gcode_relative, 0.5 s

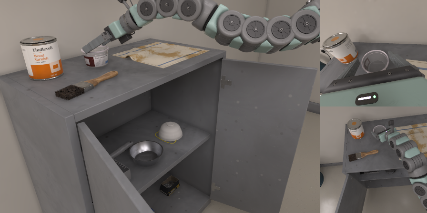R 878 341 492, 80 34 -50, 40 -92 1, 103. Base. Camera 101 855 695, 60 -66 -45, -74 -67 -3

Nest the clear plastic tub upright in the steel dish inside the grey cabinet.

G91 G1 X8.2 Y3.3 Z-9.0 A0.1 B0.2 C0.1 S94.0
